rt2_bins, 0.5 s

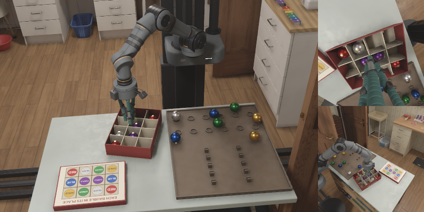R 499 -308 109, 1 0 -100, -99 -15 -1, 22. Base. Camera 1796 -217 1164, -79 3 -61, 7 100 -4

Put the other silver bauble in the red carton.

0 92 218 126 128 128 128 211 128 128 128
